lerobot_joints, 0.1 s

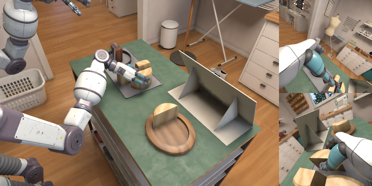R joints 39 -1 -31 89 -53 -99 139, 776 -121 85, 79 -21 -58, -25 -97 0, 58, tips 21 19 153, 30 96 155, 5 97 154. L joints 46 27 -7 137 25 -96 90, 650 177 420, 52 -63 -57, -77 -64 1, 119, tips 21 14 152, 30 -130 154, 6 -130 154. Torso joints 526. Base. Camera 162 -718 779, 50 51 -70, 71 -70 0
{"right_j1.pos": 39.3, "right_j2.pos": -1.1, "right_j3.pos": -30.6, "right_j4.pos": 89.1, "right_j5.pos": -52.6, "right_j6.pos": -99.1, "right_j7.pos": 139.3, "right_grip.pos": 49, "right_thumb_x.pos": 21.5, "right_thumb_y.pos": 18.6, "right_thumb_z.pos": 153.1, "right_index_x.pos": 29.6, "right_index_y.pos": 96.3, "right_index_z.pos": 154.5, "right_middle_x.pos": 5.4, "right_middle_y.pos": 97.2, "right_middle_z.pos": 154.4, "left_j1.pos": 45.9, "left_j2.pos": 27.4, "left_j3.pos": -7.3, "left_j4.pos": 137.3, "left_j5.pos": 25.3, "left_j6.pos": -96.2, "left_j7.pos": 89.6, "left_grip.pos": 100, "left_thumb_x.pos": 21.4, "left_thumb_y.pos": 13.6, "left_thumb_z.pos": 151.9, "left_index_x.pos": 29.9, "left_index_y.pos": -129.6, "left_index_z.pos": 153.6, "left_middle_x.pos": 5.8, "left_middle_y.pos": -130.1, "left_middle_z.pos": 154.5, "t1.pos": 526.1, "forward.pos": 0.0, "left.pos": 0.0, "turn_left.pos": 0.0}

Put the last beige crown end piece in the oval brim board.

{"right_j1.pos": 39.3, "right_j2.pos": -1.1, "right_j3.pos": -30.6, "right_j4.pos": 89.1, "right_j5.pos": -52.6, "right_j6.pos": -99.1, "right_j7.pos": 139.4, "right_grip.pos": 42, "right_thumb_x.pos": 21.5, "right_thumb_y.pos": 22.6, "right_thumb_z.pos": 153.1, "right_index_x.pos": 29.6, "right_index_y.pos": 91.3, "right_index_z.pos": 154.6, "right_middle_x.pos": 5.4, "right_middle_y.pos": 92.2, "right_middle_z.pos": 154.4, "left_j1.pos": 46.0, "left_j2.pos": 27.3, "left_j3.pos": -7.3, "left_j4.pos": 137.3, "left_j5.pos": 25.3, "left_j6.pos": -96.2, "left_j7.pos": 89.6, "left_grip.pos": 100, "left_thumb_x.pos": 21.3, "left_thumb_y.pos": 13.5, "left_thumb_z.pos": 151.9, "left_index_x.pos": 29.9, "left_index_y.pos": -129.5, "left_index_z.pos": 153.6, "left_middle_x.pos": 5.8, "left_middle_y.pos": -130.0, "left_middle_z.pos": 154.5, "t1.pos": 526.1, "forward.pos": -0.1, "left.pos": 0.1, "turn_left.pos": 0.0}
